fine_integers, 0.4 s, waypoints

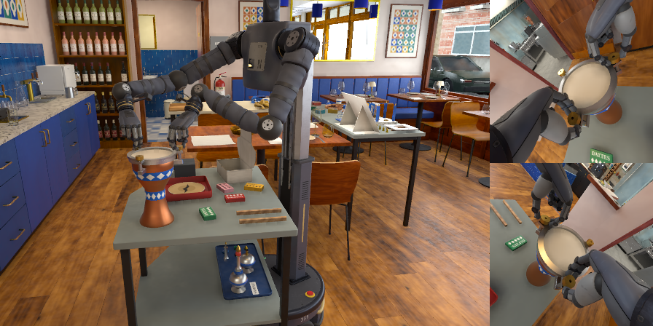R 624 -94 296, 0 0 -100, 5 100 0, 20, tips 15 29 124, 23 64 125, 6 64 125, -10 43 56, -22 41 51. L 495 29 299, 1 -1 -100, -94 -35 -1, 26, tips 15 -26 124, 24 -67 125, 6 -67 125, -10 -40 65, -21 -39 59. Base. Camera 1029 1344 666, -51 -81 -30, -85 53 0
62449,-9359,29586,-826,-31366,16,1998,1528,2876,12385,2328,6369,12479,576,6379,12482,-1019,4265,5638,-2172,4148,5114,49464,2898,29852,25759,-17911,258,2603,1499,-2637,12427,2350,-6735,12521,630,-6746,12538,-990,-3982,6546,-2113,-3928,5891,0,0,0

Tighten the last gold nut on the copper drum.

62468,-9335,29611,-834,-31372,27,518,1635,4176,12004,2224,5711,12283,570,5796,12280,-1020,4255,5687,-2133,4152,5111,49441,2859,29723,23658,-20764,23,577,1691,-4699,11781,2259,-5743,12275,581,-5677,12099,-1018,-4010,6398,-2122,-3935,5633,1,0,-3
